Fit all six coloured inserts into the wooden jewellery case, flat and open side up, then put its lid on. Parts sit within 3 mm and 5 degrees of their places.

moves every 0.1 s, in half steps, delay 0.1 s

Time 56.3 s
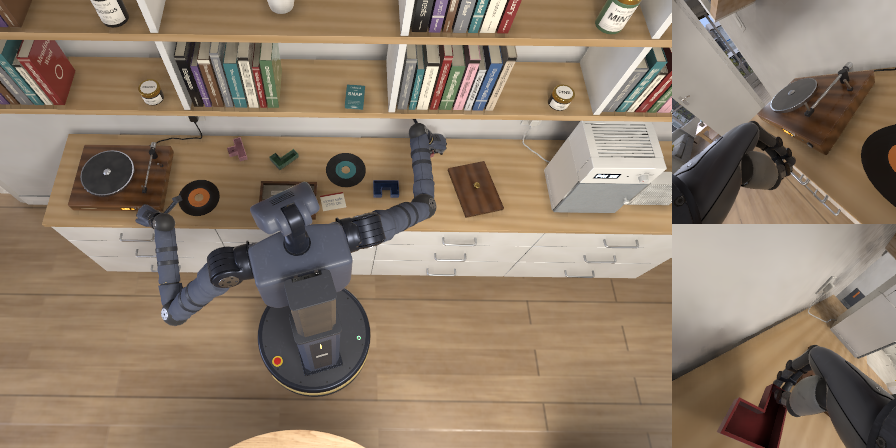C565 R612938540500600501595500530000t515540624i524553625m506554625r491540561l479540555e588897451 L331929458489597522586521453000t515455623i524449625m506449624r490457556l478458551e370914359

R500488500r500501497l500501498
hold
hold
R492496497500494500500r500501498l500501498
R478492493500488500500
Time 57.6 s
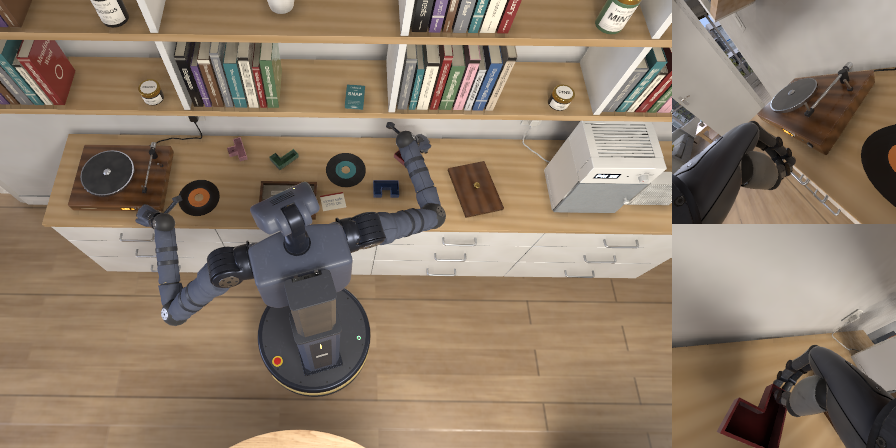C565 R588933533500600500572500570000t515540624i524553625m506554625r490542556l478542551e596896439 L331929458489597522586521453000t515455623i524449625m506449624r490457556l478458551e370914359

R432500483500464500500e511492485
R430500484498464501500
R430500484498464501500
R430500484498464501500
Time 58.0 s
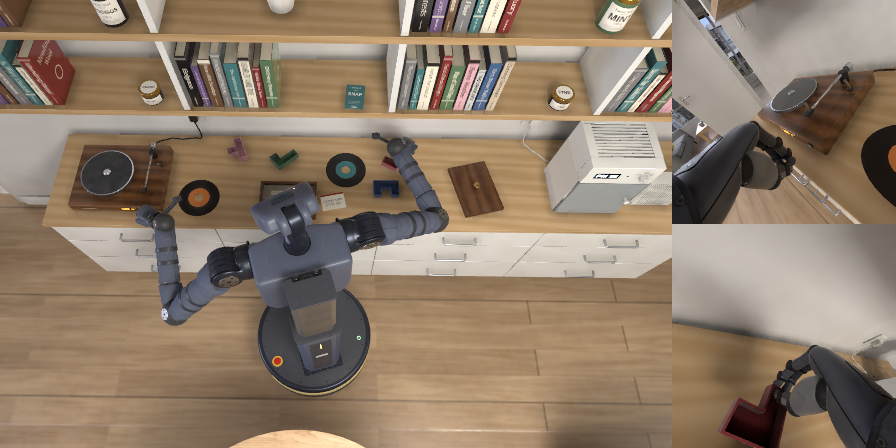C565 R573933530500600499550501586000t515540624i524553625m506554625r490542556l478542551e597895436 L331929458489597522586521453000t515455623i524449625m506449624r490457556l478458551e370914359

R430500484501464502500
R430500484501464502500
R430500481498464501500
R429500482498464501500
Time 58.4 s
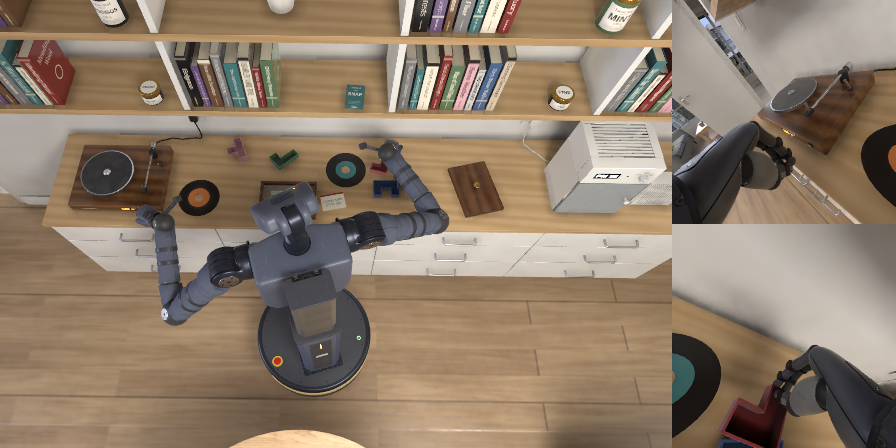C565 R559933526500600500528500596000t515540624i524553625m506554625r490542556l478542551e597896436 L331929458489597522586521453000t515455623i524449625m506449624r490457556l478458551e370914359

R430500484500464500500
R430498484501464502500
R429500482500464503500
R432500483498464501500
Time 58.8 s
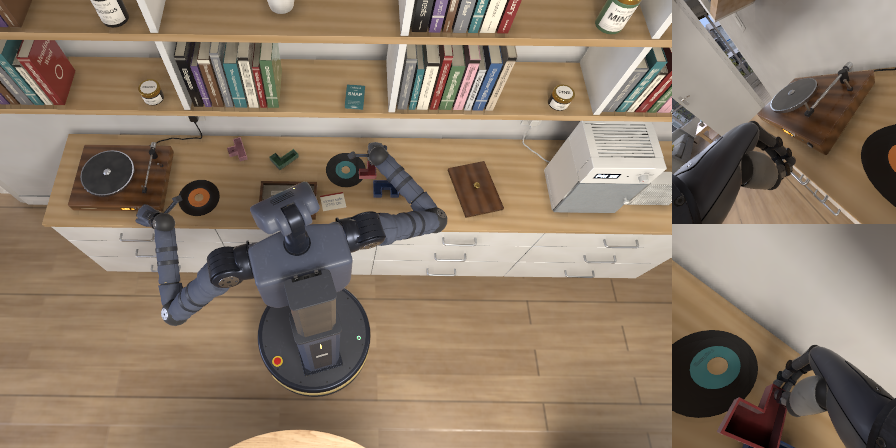C565 R544933522500600499501501600000t515540624i524553625m506554625r490542556l478542551e596897437 L331929458489597522586521453000t515455623i524449625m506449624r490457556l478458551e370914359

R432500483500464500500
R432500483500464500500
R432500483498466501500
R432498483498464501500
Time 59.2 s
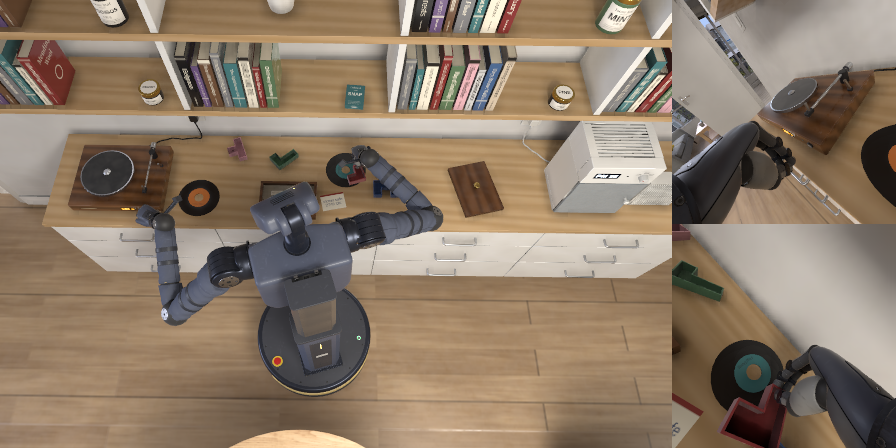C565 R527933518501600499470501596000t515540624i524553625m506554625r490542556l478542551e592900442 L331929458489597522586521453000t515455623i524449625m506449624r490457556l478458551e370914359

R432500483500464500500
R432500483501464502500
R433500481500464503500
R436500482498464501500
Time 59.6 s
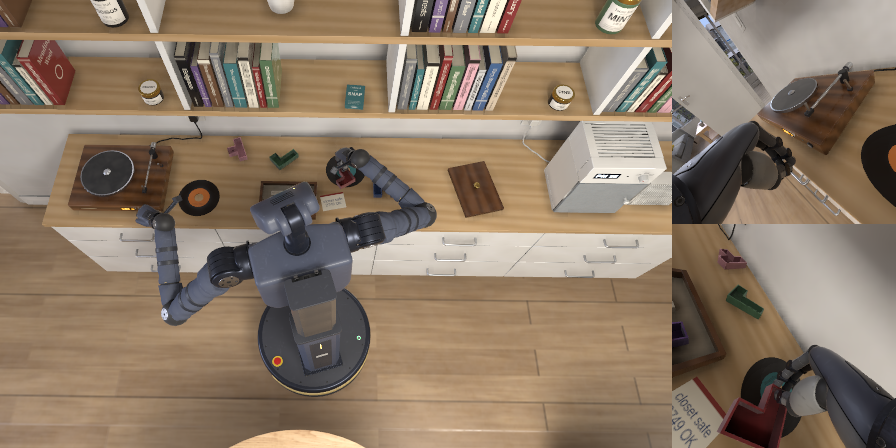C565 R512933514500600499446501584000t515540624i524553625m506554625r490542556l478542551e586903447 L331929458489597522586521453000t515455623i524449625m506449624r490457556l478458551e370914359

R437500483500464500500
R436500484500464500500
R439500485498464501500
R440498483498464501500
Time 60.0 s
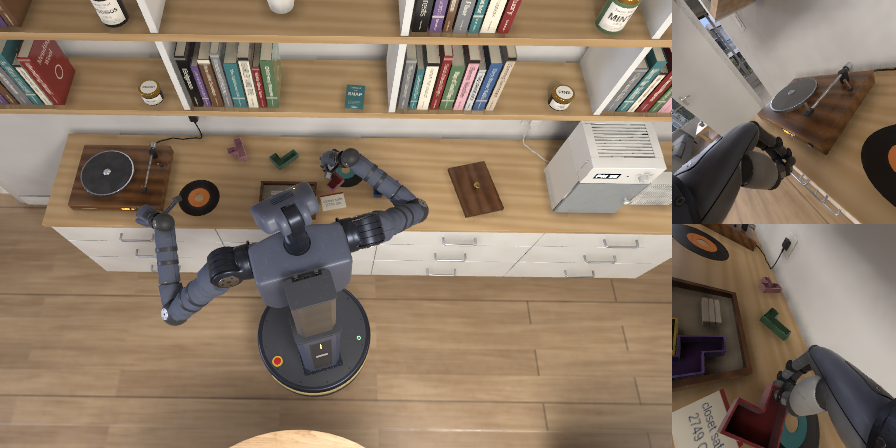C565 R498933510501600499425501566000t515540624i524553625m506554625r490542556l478542551e579905453 L331929458489597522586521453000t515455623i524449625m506449624r490457556l478458551e370914359

R440498483500464500500
R441500485500464500500
R443502486500466500500
R443502486498466501500
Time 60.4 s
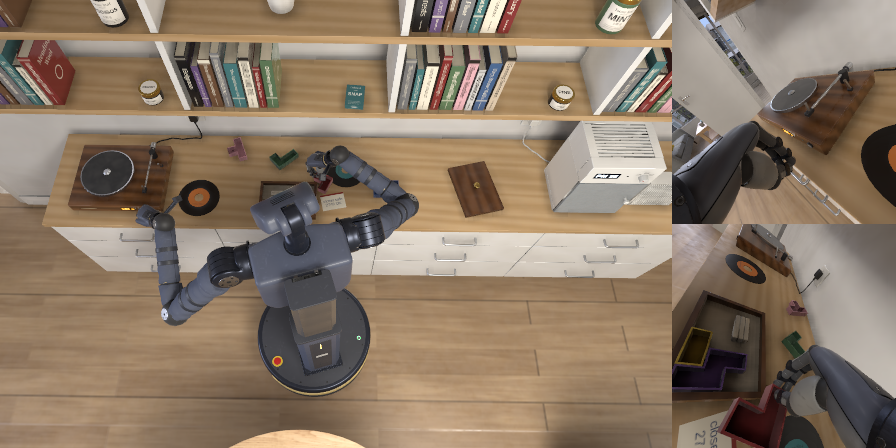C565 R485933506501600499410502543000t515540624i524553625m506554625r490542556l478542551e570906459 L331929458489597522586521453000t515455623i524449625m506449624r490457556l478458551e370914359

R444502488498464501500
R447506488500464500500
R451514490501466502500
R458520492501472502500
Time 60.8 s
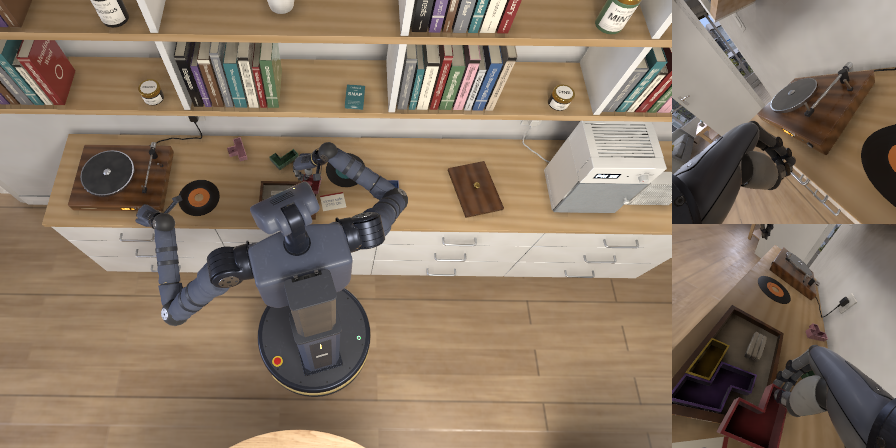C565 R473935504502600499402502517000t515540624i524553625m506554625r490542556l478542551e561907464 L331929458489597522586521453000t515455623i524449625m506449624r490457556l478458551e370914359

R476528494500484500500
R493530498
R500522500
R502512499
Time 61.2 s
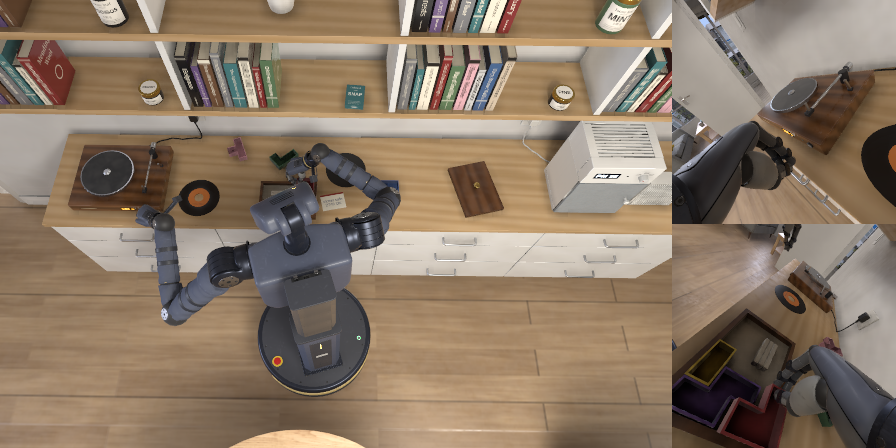C565 R468941503502600499400502507000t515540624i524553625m506554625r490542556l478542551e558909464 L331929458489597522586521453000t515455623i524449625m506449624r490457556l478458551e370914359

hold
hold
hold
R500502503
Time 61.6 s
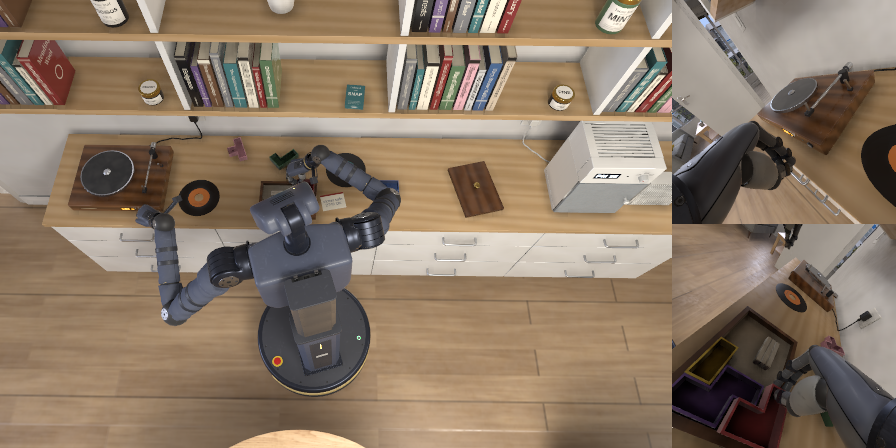C565 R468942503501600499400502507000t515540624i524553625m506554625r490542556l478542551e558909464 L331929458489597522586521453000t515455623i524449625m506449624r490457556l478458551e370914359

R501504504
R500506503
R500506500
R497508497
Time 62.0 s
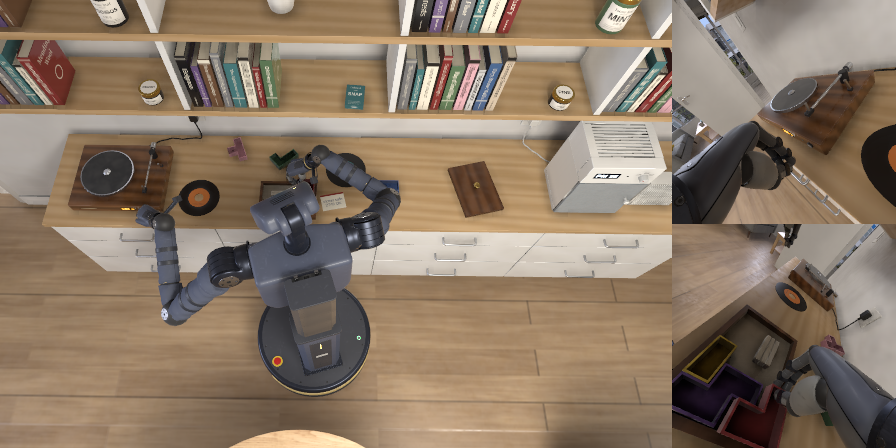C565 R468943503501600499400501507000t515540624i524553625m506554625r490542556l478542551e558909464 L331929458489597522586521453000t515455623i524449625m506449624r490457556l478458551e370914359

R495508494
R496510495
R499512498
R500518500
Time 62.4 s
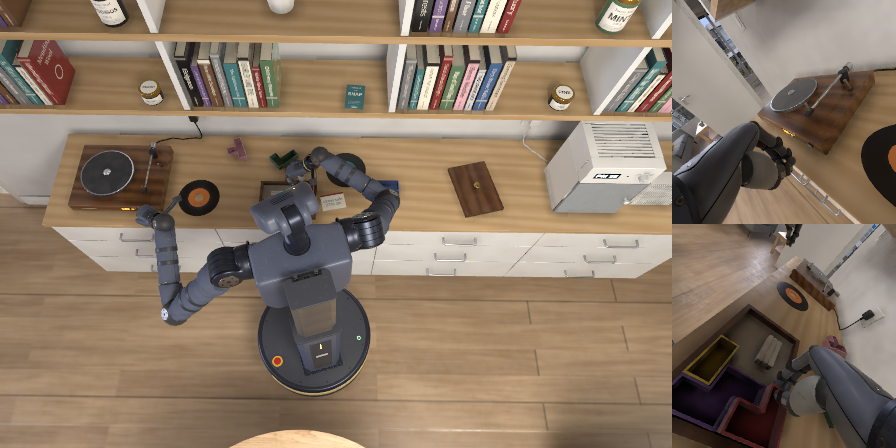C565 R468945502502600499400502507000t515540624i524553625m506554625r490542556l478542551e557910463 L331929458489597522586521453000t515455623i524449625m506449624r490457556l478458551e370914359

R503524500
R503516500
hold
hold
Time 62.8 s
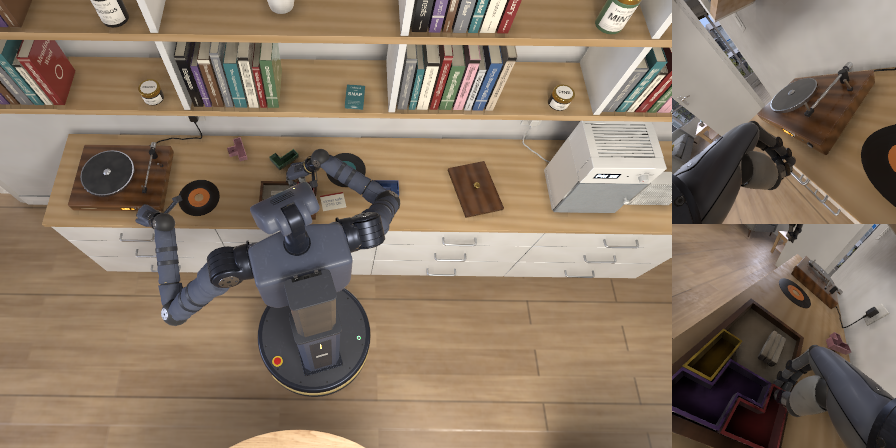C565 R468948503501600499400502507000t515540624i524553625m506554625r490542556l478542551e557911462 L331929458489597522586521453000t515455623i524449625m506449624r490457556l478458551e370914359

R500502500t501511496i499494498m500495497
R500504500t500504499i499498499m500498499
R500504500t500499500i500501500m500501500
R500504500t500498500i500502500m500502500
Rt500497500i500503500m500504500
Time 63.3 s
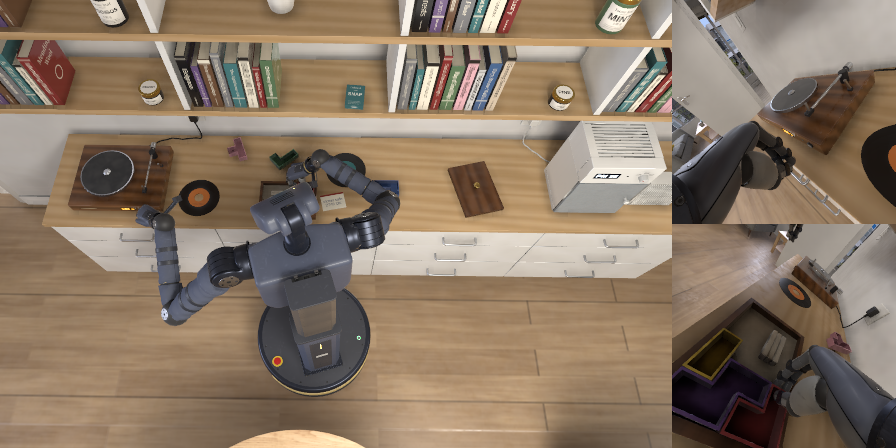C565 R468949503501600499400502507002t515538624i524554625m506555625r490542556l478542551e557911462 L331929458489597522586521453000t515455623i524449625m506449624r490457556l478458551e370914359

Rt500496500i500504500m500504500
hold
Ri500503500r500500503l500500503
R500498500i500502500m500501500r500499504l500499503
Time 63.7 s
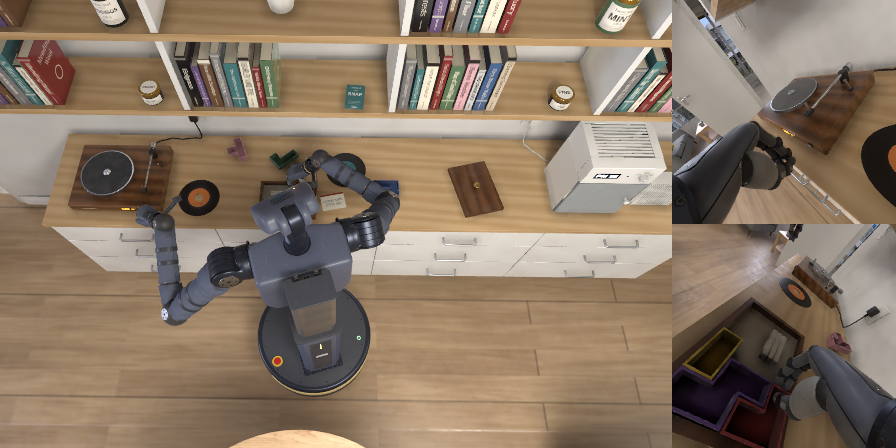C565 R468949503502600499400502507009t514535624i524558625m506559625r490542556l478542551e557911462 L331929458489597522586521453000t515455623i524449625m506449624r490457556l478458551e370914359

R500492500r500498507l501498506
R500484500i500501500r500500504l500499503
R503466500r500500504l500500503
R513448499t500499500r500500502l500500502
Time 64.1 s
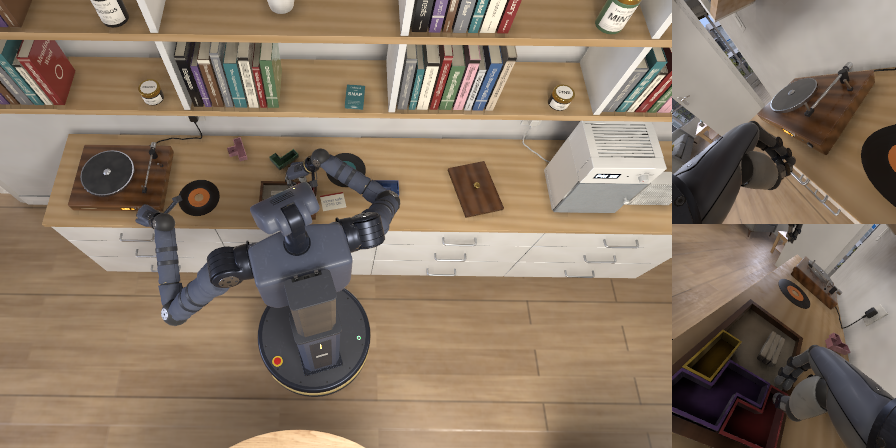C565 R468947503501600499400502507010t515534624i524560625m506560625r490541562l478540556e557911462 L331929458489597522586521453000t515455623i524449625m506449624r490457556l478458551e370914359

R540440500500498500500r500500502
R571444499r500500502
R591462500500498500500l501500501
R599478501r500499501
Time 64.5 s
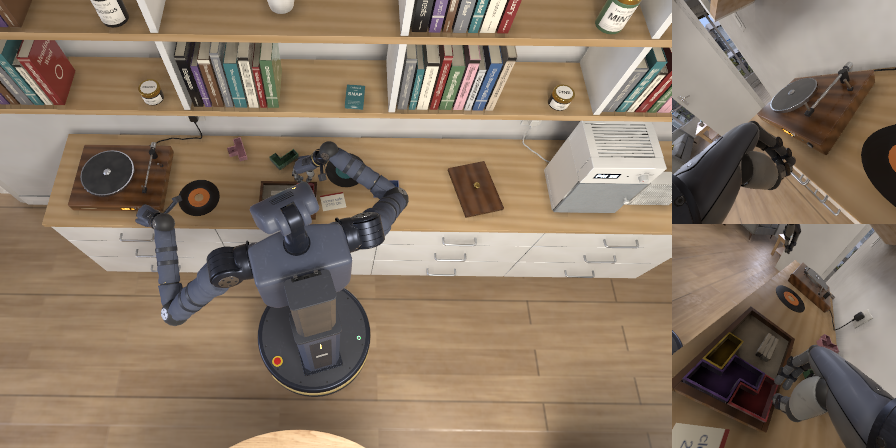C565 R479935503501600500400501506011t514534624i524560625m506560625r490541565l478540558e565906463 L331929458489597522586521453000t515455623i524449625m506449624r490457556l478458551e370914359

R602490498498498501500r500499501
R602496498l500499501
R603500500500496500500
R603502500
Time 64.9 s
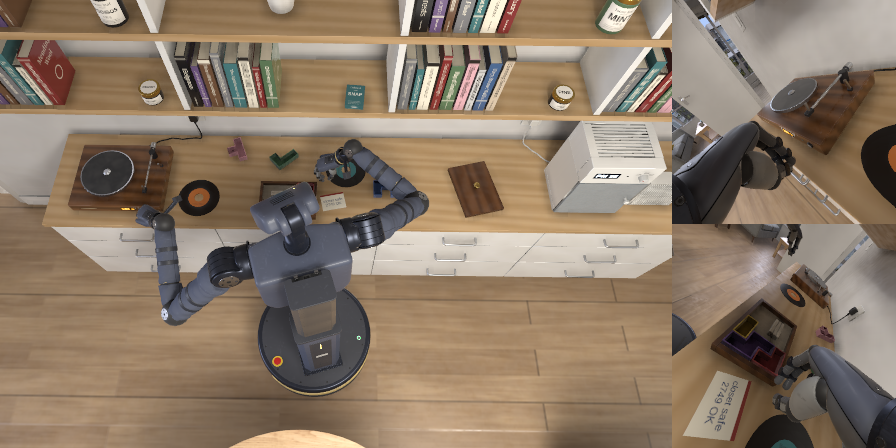C565 R504933503501600500400501504011t514534624i524560625m506560625r490540566l478539560e586897453 L331929458489597522586521453000t515455623i524449625m506449624r490457556l478458551e370914359

R602502501500498500500
R602500501500498500500
R603502500
R603506500500498500500
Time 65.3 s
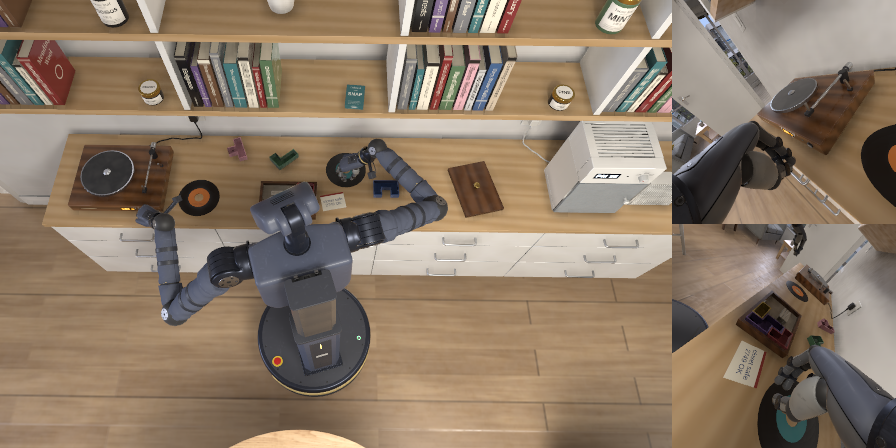C565 R524933503500600501400500503011t514534624i524560625m506560625r490540566l478539560e596890446 L331929458489597522586521453000t515455623i524449625m506449624r490457556l478458551e370914359

R601516500
R594526501500498500500
R572540501
R545546500499498498500
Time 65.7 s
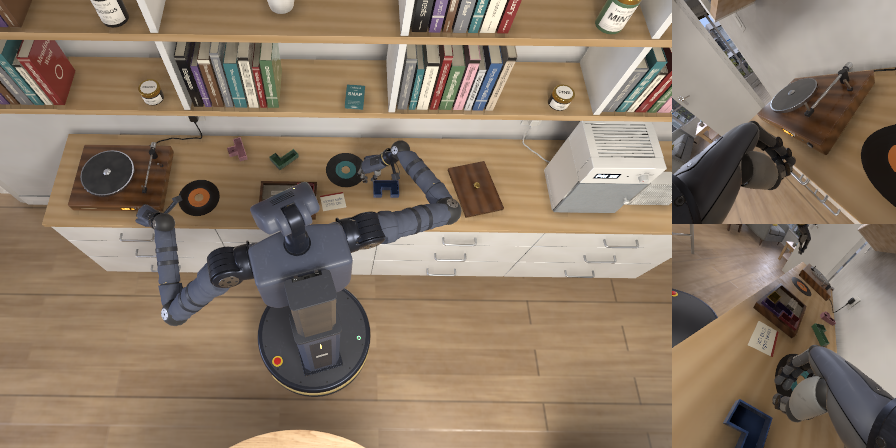C565 R546939503500600501400500501011t514534624i524560625m506560625r490540566l478539560e605879437 L331929458489597522586521453000t515455623i524449625m506449624r490457556l478458551e370914359

R521538500
R506522500
R499510498500500500500
hold
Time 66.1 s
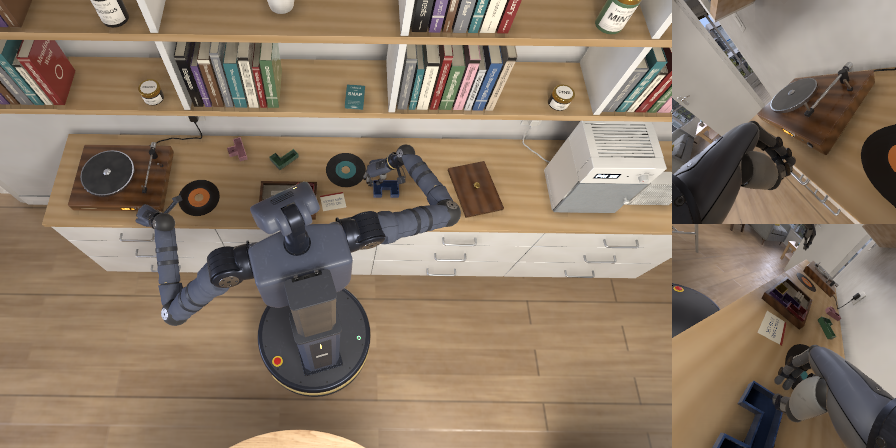C565 R549944503500600500400500501011t514534624i524560625m506560625r490540566l478539560e604881436 L331929458489597522586521453000t515455623i524449625m506449624r490457556l478458551e370914359

hold
hold
R500512500
R501524502
R501528502
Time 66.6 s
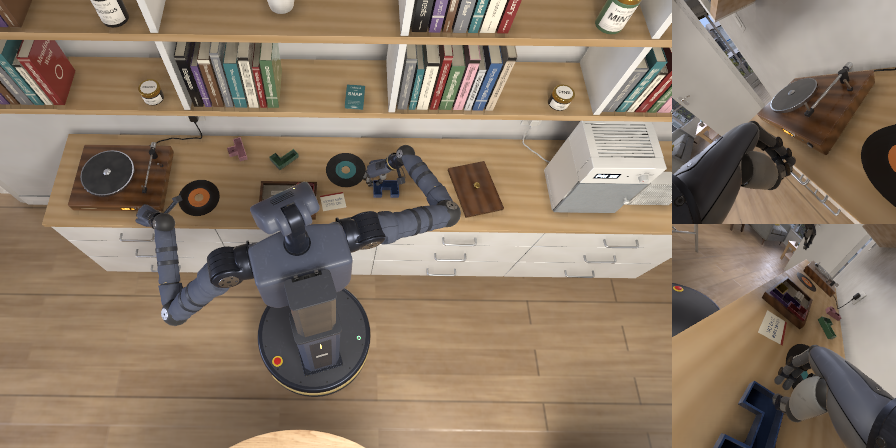C565 R549946503500600500400500501011t514534624i524560625m506560625r490540566l478539560e604883436 L331929458489597522586521453000t515455623i524449625m506449624r490457556l478458551e370914359

R500526500
R499520498
R499514498
R500508500
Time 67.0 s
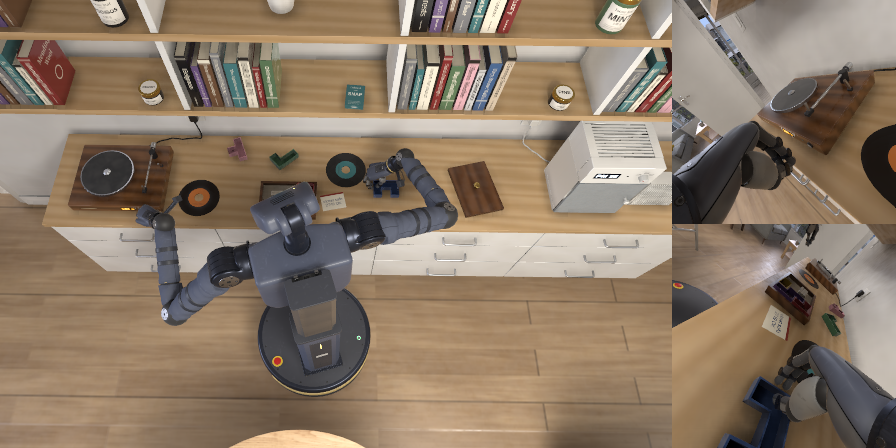C565 R549951503500600500400500501011t514534624i524560625m506560625r490540566l478539560e603886436 L331929458489597522586521453000t515455623i524449625m506449624r490457556l478458551e370914359

hold
hold
hold
Rt501505500i500496500m500496500
hold
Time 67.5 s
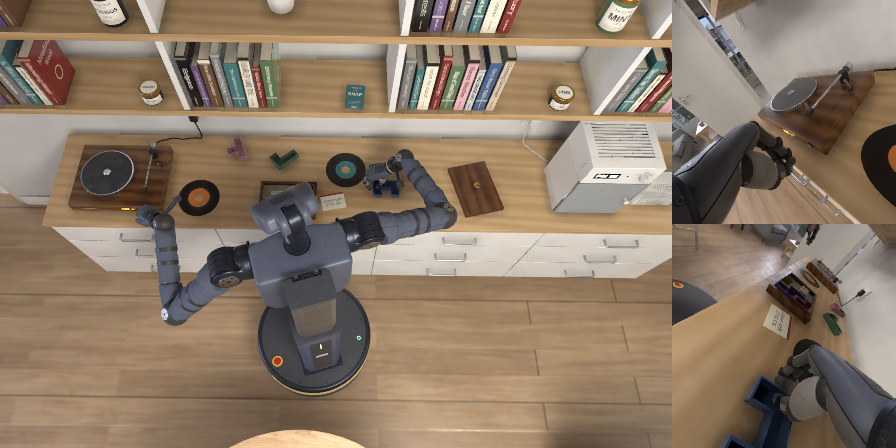C565 R549952503500600500400500501011t514534624i524560625m506560625r490540566l478539560e602886436 L331929458489597522586521453000t515455623i524449625m506449624r490457556l478458551e370914359

Ri500495500m500496500
Rt500504500i500495500m500496500
Rt500504500i500495500m500496500
Rt500501500i500498500m500495500
